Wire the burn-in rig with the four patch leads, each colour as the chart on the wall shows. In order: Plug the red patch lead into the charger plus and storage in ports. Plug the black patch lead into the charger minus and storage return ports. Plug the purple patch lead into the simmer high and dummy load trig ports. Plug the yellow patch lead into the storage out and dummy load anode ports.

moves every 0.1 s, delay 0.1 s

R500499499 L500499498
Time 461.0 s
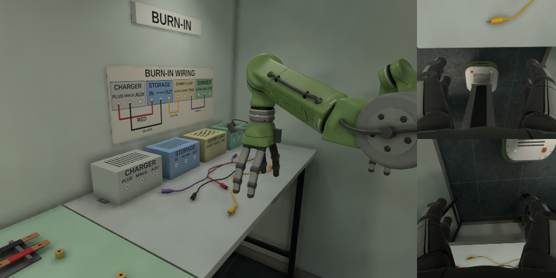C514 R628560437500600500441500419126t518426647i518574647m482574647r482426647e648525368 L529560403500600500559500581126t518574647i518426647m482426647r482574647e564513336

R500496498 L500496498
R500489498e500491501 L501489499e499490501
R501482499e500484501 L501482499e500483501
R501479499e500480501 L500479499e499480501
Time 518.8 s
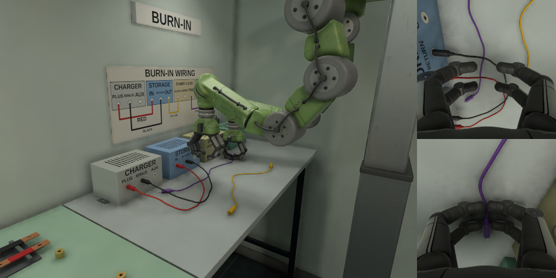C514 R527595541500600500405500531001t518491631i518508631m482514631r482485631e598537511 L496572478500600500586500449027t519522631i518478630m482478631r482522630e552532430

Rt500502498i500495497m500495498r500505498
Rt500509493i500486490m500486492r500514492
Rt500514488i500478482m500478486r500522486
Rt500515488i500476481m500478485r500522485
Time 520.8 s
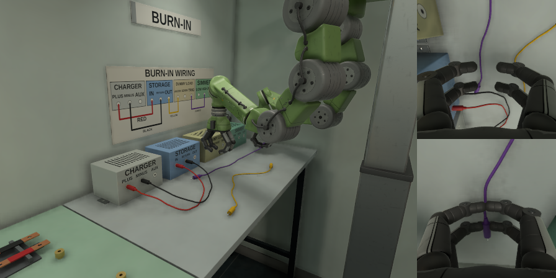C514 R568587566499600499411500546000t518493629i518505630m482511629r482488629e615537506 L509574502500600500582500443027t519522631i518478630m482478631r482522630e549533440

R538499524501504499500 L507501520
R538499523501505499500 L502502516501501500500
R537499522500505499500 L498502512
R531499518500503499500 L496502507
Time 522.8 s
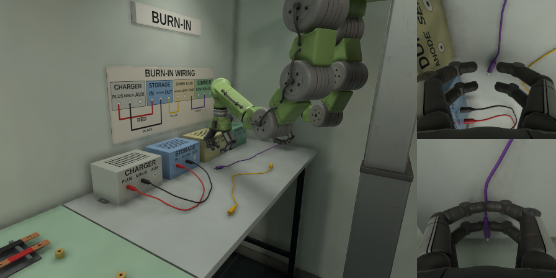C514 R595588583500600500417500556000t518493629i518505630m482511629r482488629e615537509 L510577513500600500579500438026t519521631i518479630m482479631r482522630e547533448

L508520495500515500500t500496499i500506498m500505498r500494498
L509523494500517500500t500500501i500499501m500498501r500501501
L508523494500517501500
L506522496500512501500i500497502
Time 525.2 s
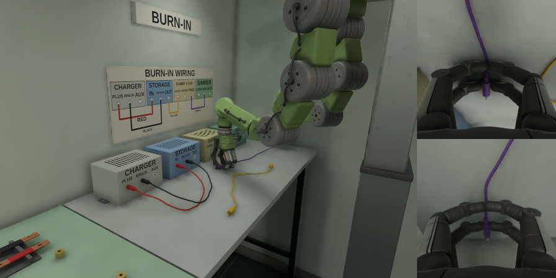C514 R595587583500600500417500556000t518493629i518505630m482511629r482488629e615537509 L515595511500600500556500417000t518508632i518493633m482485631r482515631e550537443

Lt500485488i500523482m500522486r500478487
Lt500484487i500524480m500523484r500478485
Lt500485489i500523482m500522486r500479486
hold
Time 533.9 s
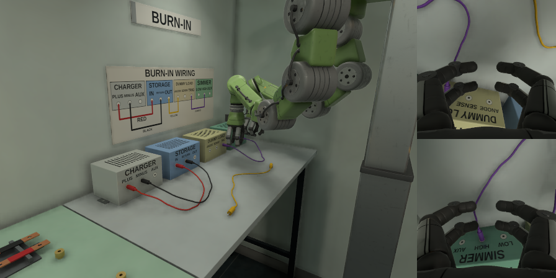C514 R556574571500600500428500430028t518478631i518522631m482521630r482478631e606528515 L527573524500600500471500404027t519522631i518479630m482478631r482522631e551528454

R494499479500514500500 L485500462499481500500
R494498479500513500500 L485499462500481500500
R494498479500513500500 L485499462500481500500
R494499479499514500500 L485499462499481500500
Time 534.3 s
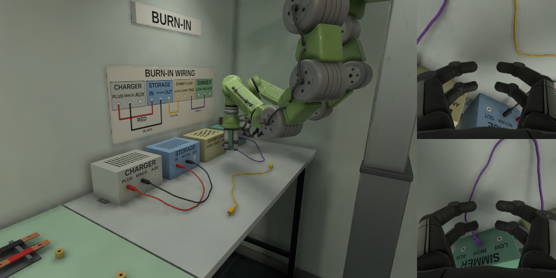C514 R553573562500600500415500447028t518478631i518522631m482521630r482478631e608530512 L520573508500600501499501400027t519522631i518479630m482478631r482522631e552531442

R493499480499514500500 L485499463499481500500
R493498481500513500500 L485499464499482500500
R494498481500513500500 L486499464499482500500
R494499480500514500500 L486499463499481501500
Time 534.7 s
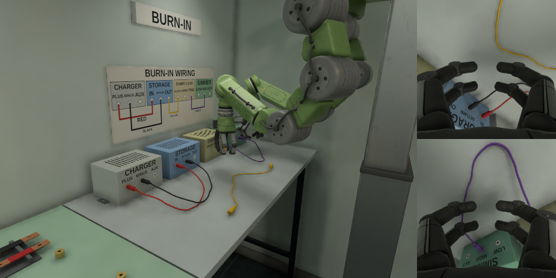C514 R550573554501600500406501465028t518478631i518522631m482521630r482478631e609531510 L513573492501600501527500404027t519522631i518479630m482478631r482522631e554532432

R494499480500514500500 L486499463499481501500
R494498480500513500500 L486500463499482500500
R494498480500513500500 L485500463499482500500
R493499480499514501500 L485499463499481500500
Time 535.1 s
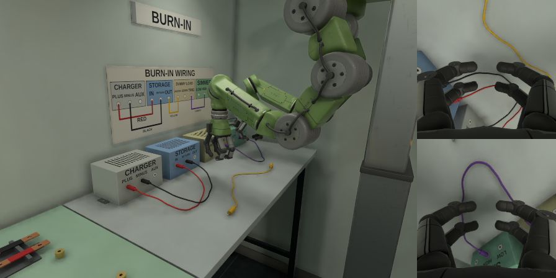C514 R547573545501600500401501486028t518478631i518522631m482521630r482478631e610532508 L507572476500600500553500415027t519522631i518479630m482478631r482522631e558533425

R494499481499514501500 L485499464500481500500
R494498481500513500500 L486499464500482500500e508496494
R494498480500513500500 L486498464499482501500e507494496
R495499481500513500500e501496498 L487499465499482501500
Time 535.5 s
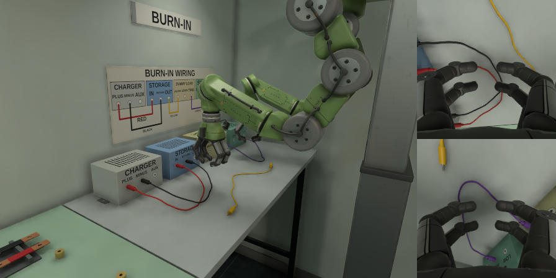C514 R543572537500600500400500507028t518478631i518522631m482521630r482478631e610533507 L500572460501600501575500433027t519522631i518479630m482478631r482522631e562533422

R496499483499512500500 L488499467499483500500
R496499487499509501500 L491499475499487500500
R498500492500506500500 L494499484499492500500
R499499496 L497499492
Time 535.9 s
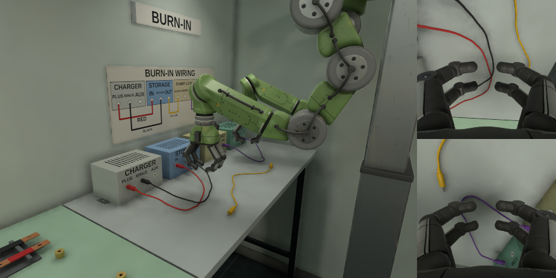C514 R541572530500600500403500523028t518478631i518522631m482521630r482478631e610532506 L495572448501600501588500452027t519522631i518479630m482478631r482522631e563531421

L500500498499499501500
L501499500
L501499500500500500500
hold
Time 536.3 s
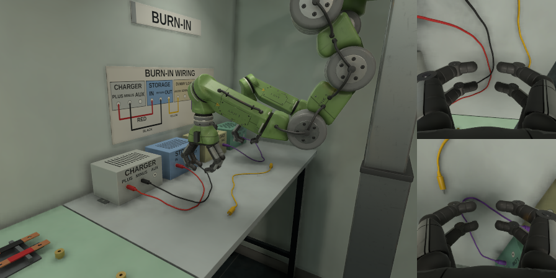C514 R541572530501600500403501524028t518478631i518522631m482521630r482478631e610532506 L494572446500600500589500454027t519522631i518479630m482478631r482522631e563532421

hold
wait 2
R502500500
L502499501
hold
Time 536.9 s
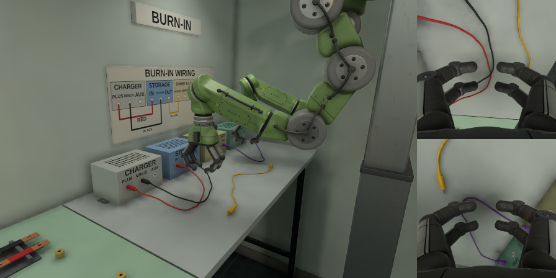C514 R541572530501600500403501524028t518478631i518522631m482521630r482478631e610532506 L494572446500600500589499454027t519522631i518479630m482478631r482522631e563531422

hold
hold
B496501500
B484502501
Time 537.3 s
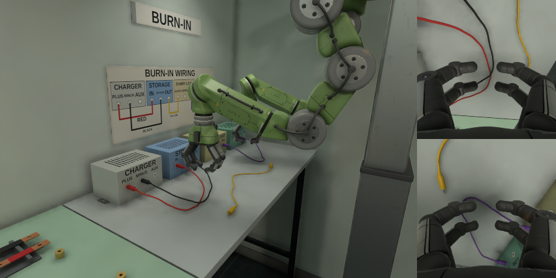C514 R541572530501600500403501524028t518478631i518522631m482521630r482478631e610532506 L494572447500600500589499454027t519522631i518479630m482478631r482522631e563531421

B469504503
B457506504
B450508505
B449508505
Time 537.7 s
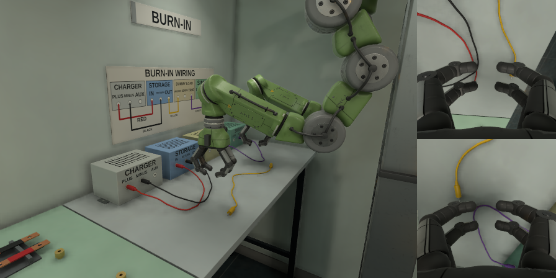C514 R551572520501600499403501523028t518478631i518522631m482521630r482478631e619532498 L505572436501600499589499454027t519522631i518479630m482478631r482522631e573531413

B455507504
B468505502
B485502501
hold
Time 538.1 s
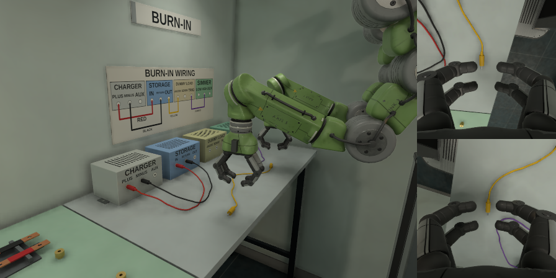C514 R565571505500600501402500522028t518478631i518522631m482521630r482478631e632533485 L520571421500600501589501455027t519522631i518479630m482478631r482522631e587531399

hold
hold
hold
hold
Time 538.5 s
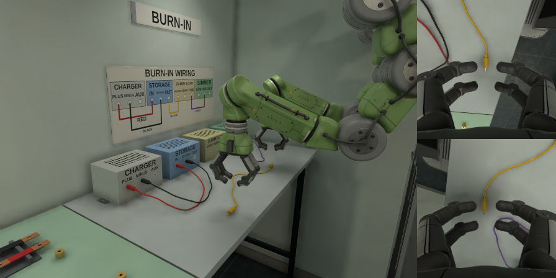C514 R562573508501600499402501522028t518478631i518522631m482521630r482478631e633533485 L517572424501600499589499455027t519522631i518479630m482478631r482522631e587532399

hold
hold
hold
L498501502
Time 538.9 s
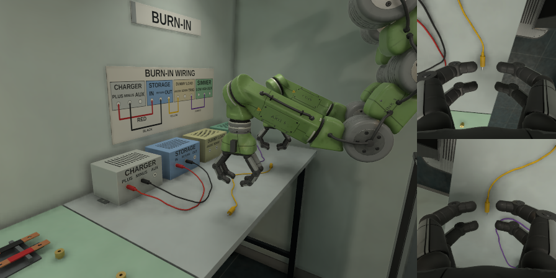C514 R564572506500600500402500522028t518478631i518522631m482521630r482478631e633532484 L518571422500600500589500455027t519522631i518479630m482478631r482522631e587531399

Rt500501500i500499500m500499500r500501500e499505500 Lt500499500m500501500r500499500e499505500
R501503500t500501499i500498499m500498499r500503499 L501503500t500499499i500502499m500503499r500497499
R502507500500501500500t500501500i500499500m500500501r500501500 L501507501i500500501m500501500r500499500
R501516501500502500500t500501499i500498499m500498499r500502499 L501515503500501500500t500499499i500502499m500503499r500497499
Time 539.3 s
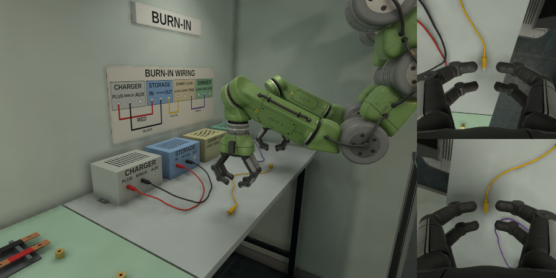C514 R563573507501600500402501522026t518479630i518521630m482520630r482480630e633534484 L518573423500600500589499455026t519521630i518479630m482480630r482520630e587533399

R501526502500503500500t500500501i500500501m500500501r500500501 L500525505t500500501i500500501m500500501r500500501
R500532504500503501500t500501499i500498499m500497499r500502499 L499532507500501501500t500499500i500503499m500502499r500498499
R500534504500503501500t500501500i500500501m500500501r500500501 L499534508501502501500i500500501m500499500r500501500
R500530502 L499530506t500499500
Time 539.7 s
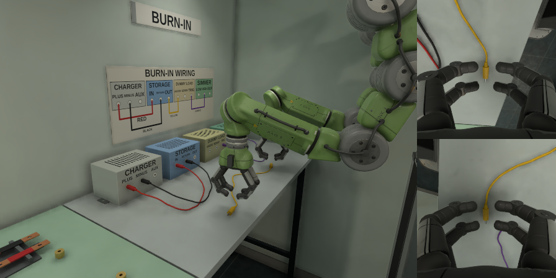C514 R563585509501600499403501526024t518480630i518520630m482519630r482481630e634538484 L517585426500600499589499454024t519520630i518481630m482481630r482519630e587537399

R501523500t500500501 L500523502
R502516500 L502516500
R502511500 L502512499
R501507499 L501507499
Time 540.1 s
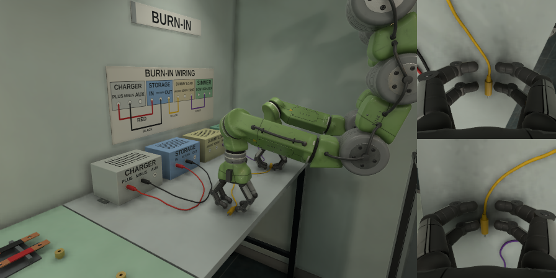C514 R563595509501600499404501527024t518480631i518520631m482520631r482480631e635540484 L517594427500600500588500453023t519520630i518480631m482480630r482520630e588540399

L500502500
Rm500501500
hold
Rt500501500i500499500m500499500r500501500 Li500501500m500501500
R501502499t500505500i500495500m500495500r500505500 Lt500496500i500505500m500504500r500496500
hold
